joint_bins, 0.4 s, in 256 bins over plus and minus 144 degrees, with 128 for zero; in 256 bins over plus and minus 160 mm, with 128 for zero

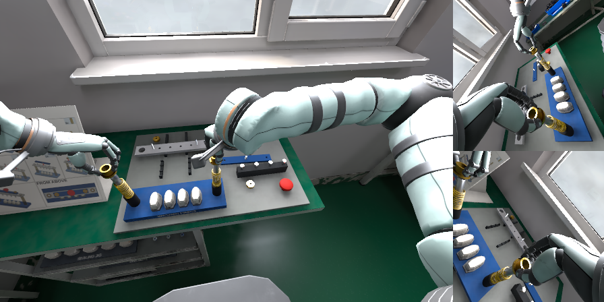R joints 92 50 -68 129 93 -105 118, 424 -37 214, 0 0 -100, 97 26 0, 16, tips 13 24 104, 20 53 106, 5 53 105. L joints 62 88 -45 125 121 -64 8, 423 213 215, -1 -1 -100, -50 87 0, 16, tips 13 -23 104, 21 -51 106, 5 -52 105. Torso joints 229. Base. Head -9 41. Camera 150 -12 550, 64 -12 -76, -16 -99 2

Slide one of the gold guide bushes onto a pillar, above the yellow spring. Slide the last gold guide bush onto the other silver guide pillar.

126 128 128 128 125 129 128 4 128 128 128 128 128 128 128 128 128 126 127 128 127 128 129 127 4 128 128 128 128 129 128 128 128 128 128 128 128 128 128 128
